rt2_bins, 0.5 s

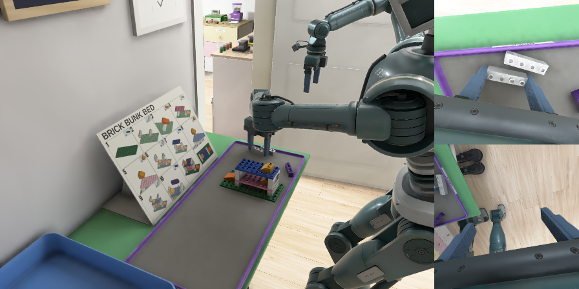R 380 -276 229, 0 0 -100, 0 -100 0, 110. L 488 -42 26, -1 -1 -100, -97 23 1, 62. Base. Camera 54 998 675, 45 -75 -49, -86 -51 -1

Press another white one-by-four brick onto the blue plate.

0 128 128 128 128 128 128 0 126 131 158 128 128 122 134 128 128 128
